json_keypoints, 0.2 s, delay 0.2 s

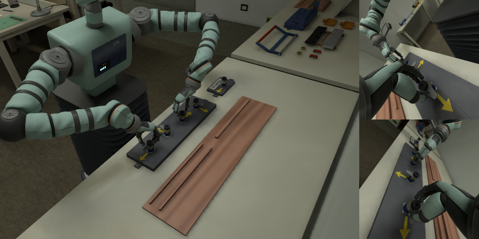R 433 -157 56, -1 -2 -100, 48 87 -2, 30, tips 13 18 104, 20 61 105, 5 61 105. L 436 57 57, 0 1 -100, 22 98 1, 30, tips 13 -18 104, 20 -60 105, 5 -61 106. Base. Camera 991 -681 795, -47 60 -65, 81 58 -5
{"right": {"points": [434.2, -155.2, 175.6, 421.3, -179.3, 56.1, 445.5, -135.6, 55.1], "thumb": [12.8, 18.2, 104.3], "index": [20.0, 60.7, 105.2], "middle": [4.9, 60.9, 104.8]}, "left": {"points": [435.9, 55.9, 176.6, 441.6, 81.2, 56.8, 430.6, 32.6, 56.4], "thumb": [12.7, -18.0, 104.0], "index": [20.3, -60.2, 104.8], "middle": [5.0, -60.6, 105.6]}, "base": [0.0, 0.0, 0.000]}

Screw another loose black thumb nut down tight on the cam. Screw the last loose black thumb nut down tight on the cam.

{"right": {"points": [436.7, -157.2, 177.2, 442.4, -181.4, 57.2, 429.9, -133.1, 57.2], "thumb": [12.2, 18.8, 104.3], "index": [19.9, 60.1, 105.1], "middle": [4.8, 60.1, 104.7]}, "left": {"points": [434.9, 55.5, 176.3, 421.8, 77.5, 56.4, 446.9, 34.4, 56.1], "thumb": [12.8, -17.7, 104.0], "index": [20.3, -60.3, 104.8], "middle": [5.0, -60.5, 105.6]}, "base": [-0.1, 0.1, 0.000]}
